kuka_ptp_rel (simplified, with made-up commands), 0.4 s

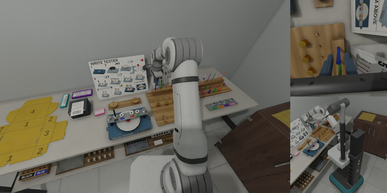R joints -6 39 84 0 57 81, 667 65 979, -1 -1 -100, 97 26 -1, 25. Torso joints 514. Base. Camera 3 150 1544, 68 0 -74, 0 -100 0

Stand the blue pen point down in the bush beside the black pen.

PTP_REL {A1 0.00, A2 0.06, A3 -0.06, A4 0.00, A5 0.02, A6 0.00}
GRIP(5.7)
